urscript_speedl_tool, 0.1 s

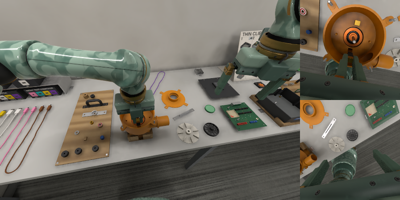R 267 232 239, 0 100 0, 99 0 -17, 110. L -45 350 221, 0 100 0, 99 0 16, 13. Base. Head 0 48. Camera 1289, 0 74 67, 100 0 0

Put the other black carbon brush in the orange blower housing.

speedl(in_tool([0.000, 0.000, 0.000, 0.00, 0.00, 0.00]), a=5) # right
rq_move(0) # right
speedl(in_tool([0.001, 0.001, 0.013, 0.00, 0.00, 0.00]), a=5) # left
rq_move(255) # left
set_base([0.000, 0.000, 0.00])
set_head([0.00, 0.00])
